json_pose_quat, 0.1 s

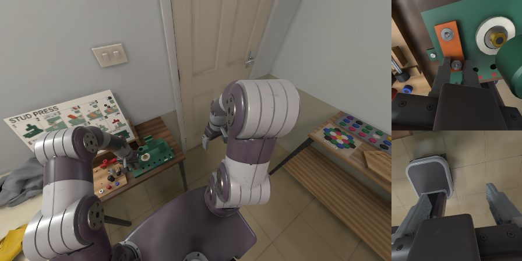R 276 -309 195, 0 0 -100, 0 -100 0, 94. L 464 90 25, 1 -1 -100, -41 -91 0, 22. Base. Camera 7 -40 734, 54 -33 -77, -52 -86 0
{"right": {"position": [0.276, -0.309, 0.195], "rotation": [0.001, -1.000, 0.000, 0.001], "gripper": 0.094}, "left": {"position": [0.464, 0.090, 0.025], "rotation": [0.003, 0.978, -0.208, 0.003], "gripper": 0.022}, "base": [0.000, 0.000, 0.000]}

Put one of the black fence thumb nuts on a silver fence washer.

{"right": {"rotation": [0.000, -1.000, 0.000, 0.000]}, "left": {"position": [0.464, 0.090, 0.030], "gripper": 0.031}}
